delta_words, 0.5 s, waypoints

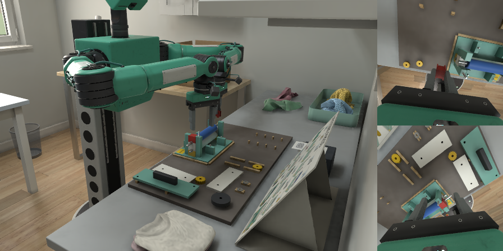R 51 374 994, -1 100 0, -86 -1 -51, 69. L 129 413 1278, 0 100 0, -51 0 -86, 22. Base. Camera 546, 0 36 93, 100 -1 0

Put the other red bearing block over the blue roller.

R right 52 down 50 near 98 cw 51 L left 8 up 51 near 66 tipaway 0 close 22 B500500500
